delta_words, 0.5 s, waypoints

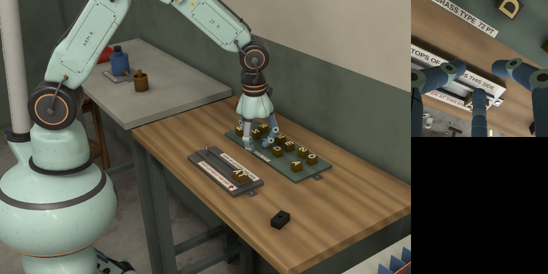R 84 676 1185, -1 100 0, 52 0 -85, 34, tips 0 -26 147, 21 12 146, -22 12 146. Base. Camera 756, -4 48 88, 100 8 0

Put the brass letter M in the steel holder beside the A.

R right 78 down 14 away 114 tipaway 0 open 2t500500500i501501501m499500500 B500500500
